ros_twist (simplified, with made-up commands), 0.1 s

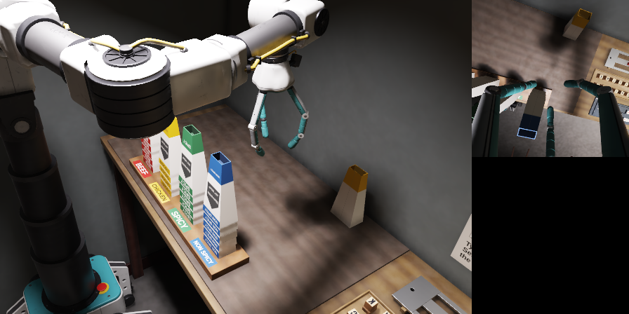R 465 -453 1118, 8 -3 -100, -24 -97 1, 68, tips 0 -40 200, 35 20 199, -35 20 200. Base. Camera -37 -1039 1616, 46 67 -58, 84 -55 3

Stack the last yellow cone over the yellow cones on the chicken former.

twist: {linear: {x: 0.201, y: -0.042, z: -0.102}, angular: {x: -0.11, y: -0.13, z: 0.66}}
gripper: {position: 0.068}
thumb: {thumb_x: 0.000, thumb_y: 0.000, thumb_z: 0.000}
index: {index_x: 0.000, index_y: 0.000, index_z: 0.000}
middle: {middle_x: 0.000, middle_y: 0.000, middle_z: 0.000}
cmd_vel: {linear: {x: 0.000, y: 0.000}, angular: {z: 0.00}}
